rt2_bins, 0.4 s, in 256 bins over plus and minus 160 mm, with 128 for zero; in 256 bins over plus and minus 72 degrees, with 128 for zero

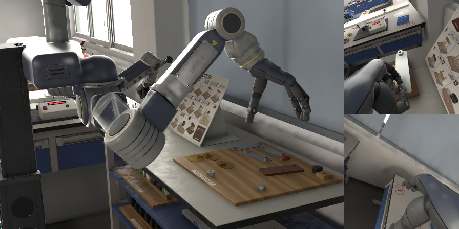R 401 -491 359, 0 0 -100, 97 -26 0, 96, tips 15 -12 123, 21 106 124, 4 106 125, -13 107 122, -28 104 102. L 545 637 164, 31 6 -95, 20 -98 0, 5, tips 17 -32 107, 19 -60 108, 7 -45 63, -10 -43 56, -22 -42 51. Base. Camera -241 -1439 651, 37 90 -24, 92 -39 -5

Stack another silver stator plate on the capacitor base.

0 128 129 128 128 128 128 0 128 128 128 128 128 128 128 128 128 128 128 128 128 128 128 113 177 112 128 128 129 255 128 128 128 128 128 128 128 128 128 128 128 128 128 128 128 128 128 128
